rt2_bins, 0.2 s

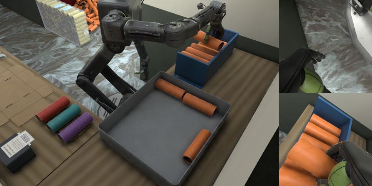R 525 1 1008, -20 -19 -96, 53 80 -27, 47, tips 15 16 124, 20 78 125, 4 78 125, -13 78 122, -28 79 109. L 37 344 354, -68 15 -72, -73 -9 67, 96, tips 15 12 123, 21 -106 124, 4 -106 125, -13 -107 122, -28 -104 102. Base. Camera 397 -1139 1685, -17 68 -71, 97 23 -1

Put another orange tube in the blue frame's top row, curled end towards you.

0 133 165 126 121 134 152 170 128 128 128 128 128 128 128 128 128 128 128 128 128 128 128 128 128 128 128 128 128 0 128 128 128 128 128 128 128 128 128 128 128 128 128 128 128 128 128 128
